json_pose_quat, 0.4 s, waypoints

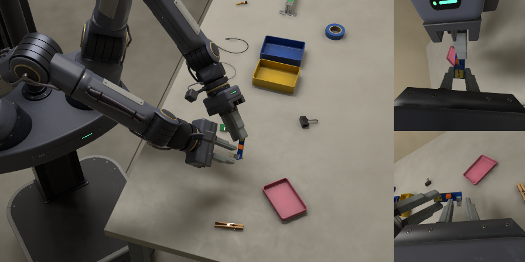R 522 317 112, 27 71 -65, 68 -62 -39, 26. L 492 365 127, 77 0 -64, -62 -21 -75, 24. Camera 1252 -209 1275, -55 33 -77, 53 85 -2
{"right": {"position": [0.522, 0.317, 0.112], "rotation": [0.321, -0.859, -0.296, -0.266], "gripper": 0.026}, "left": {"position": [0.492, 0.365, 0.127], "rotation": [0.270, -0.703, 0.570, -0.329], "gripper": 0.024}}

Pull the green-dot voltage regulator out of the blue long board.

{"right": {"position": [0.522, 0.319, 0.112], "rotation": [0.321, -0.859, -0.296, -0.267], "gripper": 0.000}, "left": {"gripper": 0.001}}
